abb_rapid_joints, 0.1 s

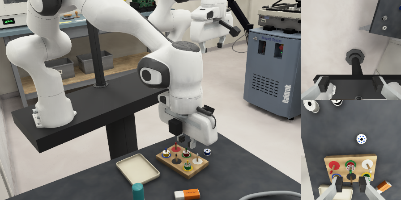R joints 4 37 10 97 -8 47 -71, 721 -215 67, 0 0 -100, 100 -3 0, 29. L joints 22 3 6 117 0 60 28, 558 100 256, 0 0 -100, 0 -100 0, 80. Camera 1193 -709 516, -71 56 -42, 64 77 -6
T_ROB_R: MoveAbsJ [4.0,36.8,9.6,97.1,-7.9,46.9,-71.0], vmax, fine, tool0;
T_ROB_R: g_MoveTo 29.1;
T_ROB_L: MoveAbsJ [21.8,3.2,6.0,116.9,-0.4,59.9,27.9], vmax, fine, tool0;
T_ROB_L: g_MoveTo 80.0;

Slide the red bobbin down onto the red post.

T_ROB_R: MoveAbsJ [3.6,36.8,9.9,97.7,-8.2,46.0,-72.5], vmax, fine, tool0;
T_ROB_L: MoveAbsJ [21.8,3.3,6.0,116.9,-0.4,59.9,27.9], vmax, fine, tool0;
